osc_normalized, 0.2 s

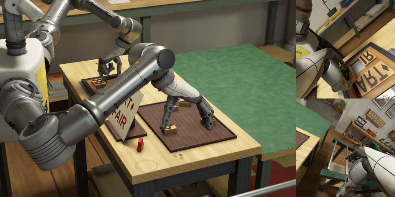R 559 -387 267, 0 0 -100, 100 0 0, 104, tips 9 -10 133, 25 112 135, 7 113 135, -11 113 131. L 362 390 84, 8 1 -100, 97 23 8, 28, tips 13 -19 134, 16 -80 136, 7 -48 68, -11 -47 60. Base. Camera 355 -1580 928, 8 90 -44, 100 -9 0

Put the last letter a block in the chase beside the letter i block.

[-0.002, 0.002, 0.002, 0.000, 0.000, 0.000, -1.00, 0.000, 0.000, 0.000, 0.000, 0.000, 0.000, 0.000, 0.000, 0.000, 0.000, 0.000, 0.000, -0.163, 0.135, -0.037, 0.004, -0.003, 0.062, 0.75, 0.000, 0.000, 0.000, 0.000, 0.000, 0.000, 0.000, 0.000, 0.000, 0.000, 0.000, 0.000, 0.000, 0.000, 0.000]
